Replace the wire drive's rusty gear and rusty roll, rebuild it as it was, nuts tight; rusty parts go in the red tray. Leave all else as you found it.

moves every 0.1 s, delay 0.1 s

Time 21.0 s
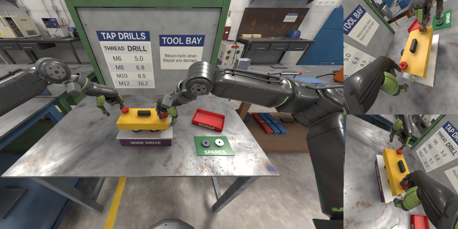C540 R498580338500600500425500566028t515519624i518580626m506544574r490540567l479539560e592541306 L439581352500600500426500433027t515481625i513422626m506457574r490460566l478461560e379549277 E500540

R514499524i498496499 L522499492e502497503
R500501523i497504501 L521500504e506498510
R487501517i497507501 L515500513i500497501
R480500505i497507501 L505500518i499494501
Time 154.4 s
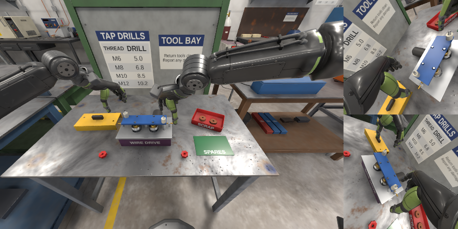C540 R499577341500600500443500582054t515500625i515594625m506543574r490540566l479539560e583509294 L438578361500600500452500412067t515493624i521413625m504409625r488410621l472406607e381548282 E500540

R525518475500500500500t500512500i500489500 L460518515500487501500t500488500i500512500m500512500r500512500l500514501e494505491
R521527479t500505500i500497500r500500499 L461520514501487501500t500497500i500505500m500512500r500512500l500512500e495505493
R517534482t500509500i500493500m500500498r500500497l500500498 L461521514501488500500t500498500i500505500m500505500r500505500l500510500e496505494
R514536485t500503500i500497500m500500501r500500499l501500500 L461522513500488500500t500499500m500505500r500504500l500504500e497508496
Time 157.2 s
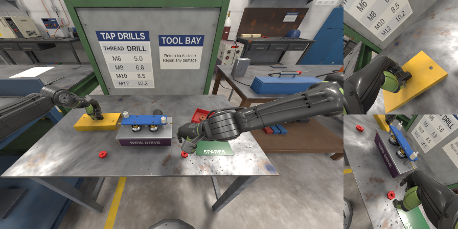C540 R516603324500600500443500582030t515516624i515578625m506543574r490540566l479539560e598520293 L399607375500600500494500400014t515470625i521440626m504442626r488444622l472444610e378557277 E500540

Lt502478492i500511496m500505497r500503499
hold
Lt502479493i499512496m501506498l500501500
L501498499r501504498
L501495499
L501491499
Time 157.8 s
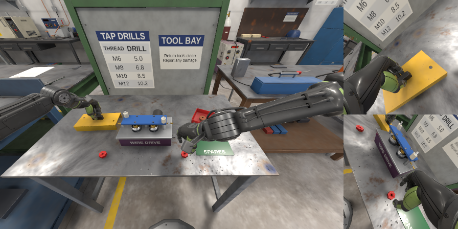C540 R516603324500600500443500582030t515516624i515578625m506543574r490540566l479539560e598520293 L399608375500600500494500400011t516468624i521442626m504443625r487445622l472446609e378557277 E500540

L501486500
L502481499i499513495r500502499
L506471497
L510462496
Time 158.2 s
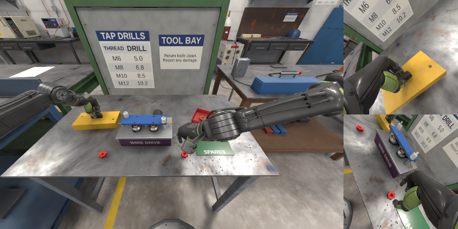C540 R516603324500600500443500582030t515516624i515578625m506543574r490540566l479539560e599520293 L399603375500600500494500400011t516468624i521441626m504443626r488445621l472446609e378556277 E500540

L516456494e502485502
L523453492e504481505
L525451492500501500500
L526453491
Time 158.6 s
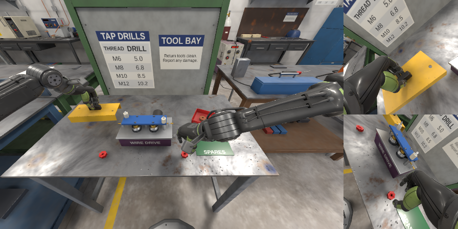C540 R516603324500600500443500582030t515516624i515578625m506543574r490540566l479539560e599520293 L405586373500600500495500400011t516468624i521442626m504443626r488445621l472446609e378550278 E500540

L531459490
L538467488500501500500t500479492m500506497
L544480486
L548490485500501500500
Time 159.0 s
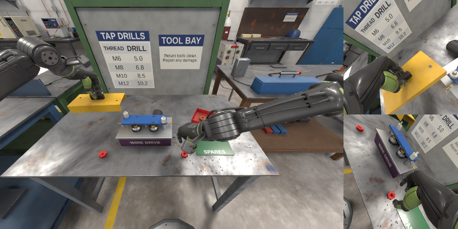C540 R516603324500600500443500582030t515516624i515578625m506543574r490540566l479539560e599520293 L419569369500600500493500400011t516468624i521442626m504443626r488445621l472446609e381544281 E500540

L550496484e510491511
L551498484499501500500e512490513
L551498484e515491516
L551498484500501500500e517491517
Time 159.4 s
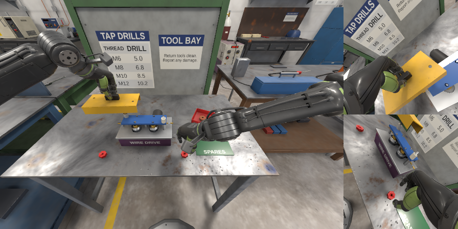C540 R516603324500600500443500582030t515516624i515578625m506543574r490540566l479539560e598520293 L440567362500600500492500400011t516468624i521441626m504443625r488445621l472446609e386541286 E500540

L550498484
L549499484500501500500
L543506486t499480493
L534514489
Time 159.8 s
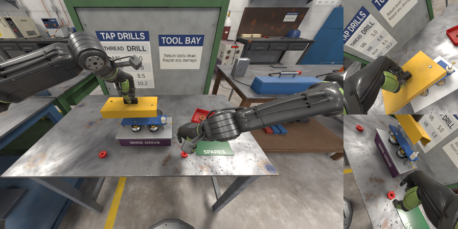C540 R516603324500600500443500582030t515516624i515578625m506543574r490540566l479539560e598520293 L461567355500600500491500400011t516468624i521441626m504443625r488445621l472446609e394537294 E500540

L519518493
L506516497
L500509499
hold
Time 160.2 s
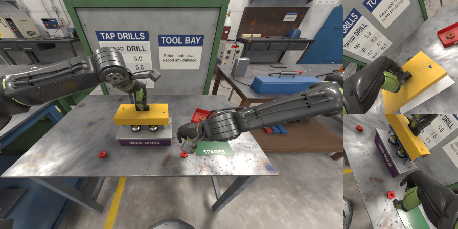C540 R516603324500600500443500582030t515516624i515578625m506543574r490540566l479539560e598520293 L471575352500600500491500400011t516468624i521442626m504443625r488445621l472446609e398539298 E500540

L500497499500501500500
hold
hold
L500498499501501499500
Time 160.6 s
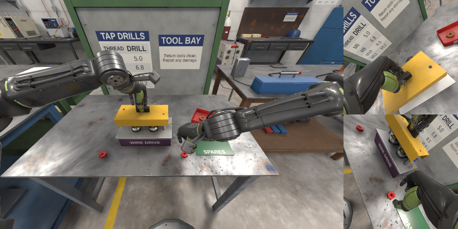C540 R516603324500600500443500582030t515516624i515578625m506543574r490540566l479539560e598520293 L471576352500600500490500401011t516468624i521442626m504443625r488445621l472446609e398539298 E500540

L499497499501502498500
L499497498501502498500
L499497498501502499500
hold
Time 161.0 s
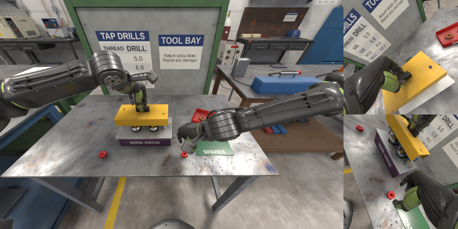C540 R516603324500600500443500582030t515516624i515578625m506543574r490540566l479539560e598520293 L471575352502600501488502401011t516468624i521442626m504443625r488445621l472446609e397540297 E500540

hold
hold
L501499499
L500501499500500499500e499499499
L500503499e499500499
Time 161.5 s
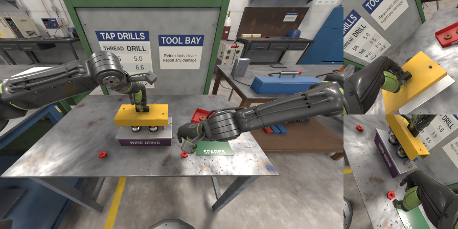C540 R516603324500600500443500582030t515516624i515578625m506543574r490540566l479539560e598520293 L470576352502600502487502401011t516468624i521442626m504443625r488445621l472446609e396540297 E500540

L500503499e500501500
L501503499
L501502499
L500503499
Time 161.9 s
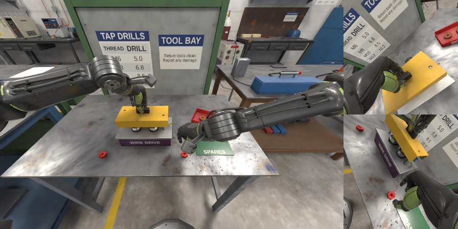C540 R516603324500600500443500582030t515516624i515578625m506543574r490540566l479539560e598520293 L471578353503600502487502401011t516468624i521442626m504443625r488445621l472446609e396541297 E500540

L500503499
L500503499
L500502499
L500501499
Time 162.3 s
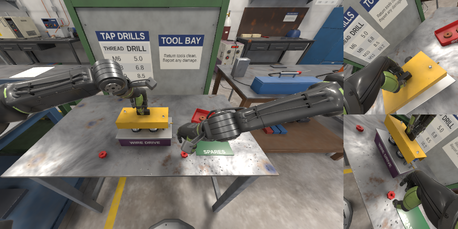C540 R516603324500600500443500582030t515516624i515578625m506543574r490540566l479539560e598520293 L471580353503600502487502401011t516468624i521442626m504443625r488445621l472446609e395542297 E500540

hold
hold
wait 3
L500499499
hold
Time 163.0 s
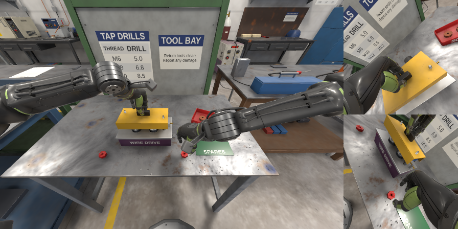C540 R516603324500600500443500582030t515516624i515578625m506543574r490540566l479539560e598520293 L470581353503600502487502401011t516468624i521442626m504443625r488445621l472446609e395542297 E500540

hold
L500500499t499489497i499507498m500503499r500501500
Lt500501500i500501500m500501500r500501500
Lt500502500i500498500m500498500r500498500l500498500
Lt500504500i500496500m500496500r500495500l500495500
Lt500509499i500488499m500488499r500487500l499486500
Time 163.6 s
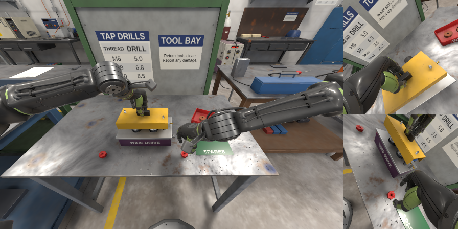C540 R516603324500600500443500582030t515516624i515578625m506543574r490540566l479539560e598520293 L470581353503600502487502401015t516471624i521440626m504442626r488444621l472445609e395542297 E500540

L500499499t499510500i500488500m500487500r500490500l500483500
Lt499505500i500492500r500489500
Lm500496500l501493500
Lt500498500
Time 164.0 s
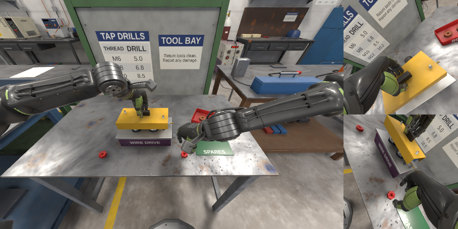C540 R516603324500600500443500582030t515516624i515578625m506543574r490540566l479539560e598520293 L470581353503600502487502401035t515479624i521429626m504429625r487431621l472428609e395542297 E500540

hold
L500494499
L500485498
L501479498
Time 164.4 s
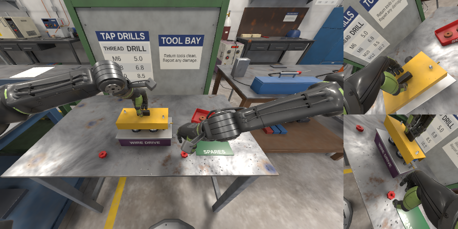C540 R516603324500600500443500582030t515516624i515578625m506543574r490540566l479539560e598520293 L470580353503600502487502401034t515477624i521429626m504429625r487428622l473427610e395542297 E500540

L501479499
L501484499
L500492499
hold
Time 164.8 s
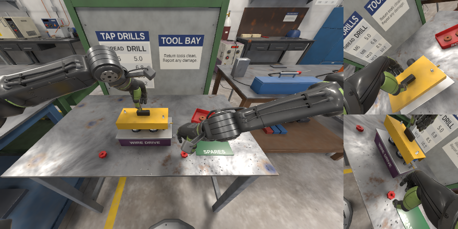C540 R516603324500600500443500582030t515516624i515578625m506543574r490540566l479539560e598520293 L470572353503600502487502401034t515477624i521429626m504429625r487428622l473427610e396539297 E500540

hold
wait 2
Lt500504501i500495501m500504498r500501500
Lt500514502i498484502m501517487r501511495l501506498
Lt500526501i496473500m501526469r502529475l505524488
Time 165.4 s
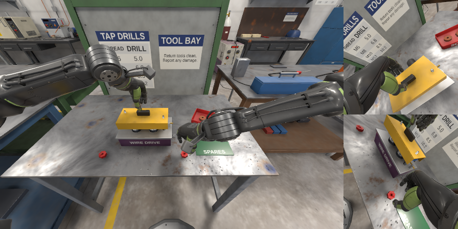C540 R516603324500600500443500582030t515516624i515578625m506543574r490540566l479539560e598520293 L470572353503600502487502401036t515479625i521426626m504431624r487429621l473427610e396539297 E500540

Lt500529498i495472497m502522460r502530455l507534469
Lt500521497i496482496m501510468r502517457l505526456
Lt500511497m501500482r501504474l501510465
Lm500500491l500501483
